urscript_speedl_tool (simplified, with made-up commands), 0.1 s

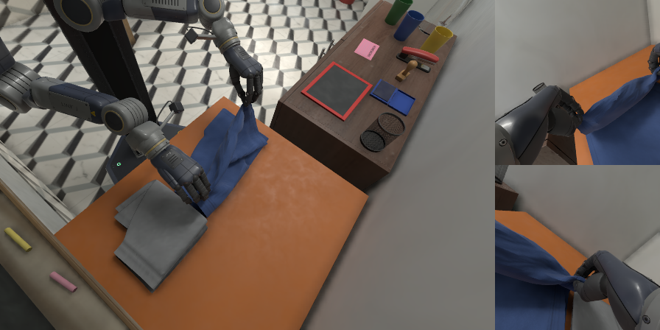R -51 545 210, 34 90 -26, 71 -43 -56, 0, tips 12 46 121, 17 61 125, 3 61 125, -12 54 122, -28 56 109. L 52 485 464, 14 91 -39, -74 36 57, 0, tips 15 -47 121, 21 -56 125, 4 -54 123, -12 -50 122, -27 -52 109. Camera 625, 11 88 46, 99 -12 0

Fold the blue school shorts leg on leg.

right: speedl(in_tool([-0.006, -0.050, 0.005, -0.18, 0.00, 0.02]), a=5)
right: rq_move(255)
right: set_thumb([0.000, 0.000, 0.000])
right: set_index([0.000, 0.000, 0.000])
right: set_middle([0.000, 0.000, 0.000])
right: set_ring([0.000, 0.000, 0.000])
right: set_little([0.000, 0.000, 0.000])
left: speedl(in_tool([-0.008, 0.106, 0.028, 0.03, 0.08, 0.02]), a=5)
left: rq_move(255)
left: set_thumb([0.000, 0.000, 0.000])
left: set_index([0.000, 0.000, 0.000])
left: set_middle([0.000, 0.000, 0.000])
left: set_ring([0.000, 0.000, 0.000])
left: set_little([0.000, 0.000, 0.000])
